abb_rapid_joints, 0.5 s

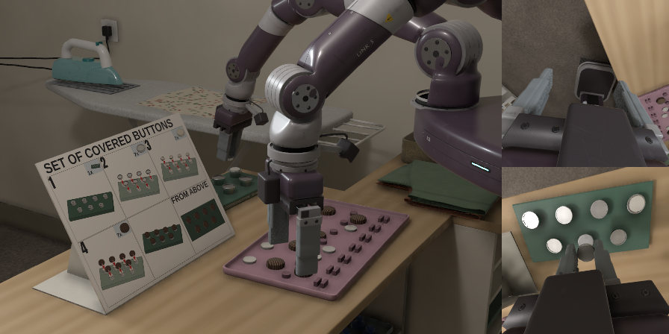R joints 57 65 8 68 1 27 -5, 367 -654 901, 13 -18 -98, -80 -60 1, 28. L joints 0 35 22 73 0 50 0, 535 190 1040, 0 0 -100, 0 -100 0, 94. Torso joints 799. Base. Camera 910 1104 1503, -31 -89 -33, -95 33 0
T_ROB_R: MoveAbsJ [56.9,64.8,7.6,67.7,1.1,27.1,-4.5], vmax, fine, tool0;
T_ROB_R: g_MoveTo 27.5;
T_ROB_L: MoveAbsJ [0.4,35.1,21.7,73.0,0.0,50.2,-0.4], vmax, fine, tool0;
T_ROB_L: g_MoveTo 94.0;
Set_torso [799.4];
Set_base [0.0,0.0,0.0];

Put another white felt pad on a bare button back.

T_ROB_R: MoveAbsJ [59.7,85.0,-2.0,42.1,0.9,41.3,-4.3], vmax, fine, tool0;
T_ROB_R: g_MoveTo 25.5;
T_ROB_L: MoveAbsJ [0.4,35.2,21.7,73.0,0.1,50.2,-0.5], vmax, fine, tool0;
